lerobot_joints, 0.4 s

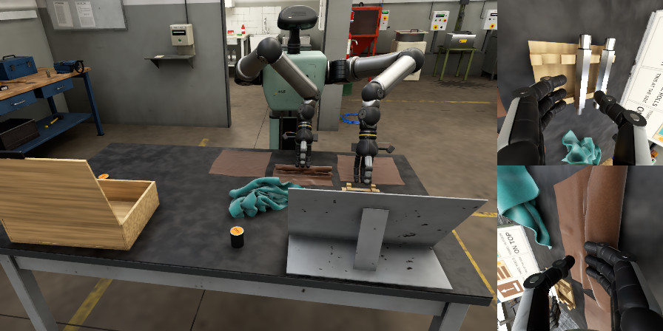R joints 119 -16 -121 119 -74 -20 51, 475 29 49, 65 -8 -75, -74 11 -66, 15, tips 0 -18 145, 23 15 146, 0 15 146, -23 15 146. L joints 113 41 -121 99 -54 -6 -39, 664 234 79, 44 -5 -89, 89 -9 45, 42, tips 0 31 145, 23 -29 147, 0 -29 147, -23 -29 146. Torso joints 689. Base. Camera 1679 -106 666, -88 -7 -46, -6 100 -3
{"right_j1.pos": 119.2, "right_j2.pos": -15.7, "right_j3.pos": -121.3, "right_j4.pos": 118.6, "right_j5.pos": -73.7, "right_j6.pos": -20.3, "right_j7.pos": 50.9, "right_grip.pos": 12, "right_thumb_x.pos": 0.0, "right_thumb_y.pos": -17.6, "right_thumb_z.pos": 144.9, "right_index_x.pos": 23.0, "right_index_y.pos": 14.6, "right_index_z.pos": 146.0, "right_middle_x.pos": 0.0, "right_middle_y.pos": 14.7, "right_middle_z.pos": 146.4, "right_ring_x.pos": -23.0, "right_ring_y.pos": 15.1, "right_ring_z.pos": 146.3, "left_j1.pos": 112.9, "left_j2.pos": 40.8, "left_j3.pos": -121.4, "left_j4.pos": 98.6, "left_j5.pos": -54.4, "left_j6.pos": -5.9, "left_j7.pos": -39.0, "left_grip.pos": 33, "left_thumb_x.pos": 0.0, "left_thumb_y.pos": 30.8, "left_thumb_z.pos": 144.8, "left_index_x.pos": 23.0, "left_index_y.pos": -29.0, "left_index_z.pos": 146.7, "left_middle_x.pos": 0.0, "left_middle_y.pos": -29.0, "left_middle_z.pos": 146.6, "left_ring_x.pos": -23.0, "left_ring_y.pos": -29.1, "left_ring_z.pos": 146.3, "t1.pos": 689.4, "forward.pos": 0.0, "left.pos": 0.0, "turn_left.pos": 0.0}

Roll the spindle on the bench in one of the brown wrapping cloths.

{"right_j1.pos": 118.2, "right_j2.pos": -13.8, "right_j3.pos": -123.2, "right_j4.pos": 116.0, "right_j5.pos": -71.3, "right_j6.pos": -21.4, "right_j7.pos": 46.3, "right_grip.pos": 16, "right_thumb_x.pos": 0.0, "right_thumb_y.pos": -17.6, "right_thumb_z.pos": 145.0, "right_index_x.pos": 23.0, "right_index_y.pos": 21.1, "right_index_z.pos": 147.9, "right_middle_x.pos": 0.0, "right_middle_y.pos": 20.2, "right_middle_z.pos": 148.3, "right_ring_x.pos": -23.0, "right_ring_y.pos": 20.2, "right_ring_z.pos": 147.8, "left_j1.pos": 112.8, "left_j2.pos": 40.7, "left_j3.pos": -121.4, "left_j4.pos": 98.3, "left_j5.pos": -54.4, "left_j6.pos": -5.7, "left_j7.pos": -39.1, "left_grip.pos": 33, "left_thumb_x.pos": 0.0, "left_thumb_y.pos": 30.6, "left_thumb_z.pos": 144.8, "left_index_x.pos": 23.0, "left_index_y.pos": -29.3, "left_index_z.pos": 146.7, "left_middle_x.pos": 0.0, "left_middle_y.pos": -28.8, "left_middle_z.pos": 146.6, "left_ring_x.pos": -23.0, "left_ring_y.pos": -29.2, "left_ring_z.pos": 146.3, "t1.pos": 688.9, "forward.pos": 0.0, "left.pos": 0.0, "turn_left.pos": 0.0}
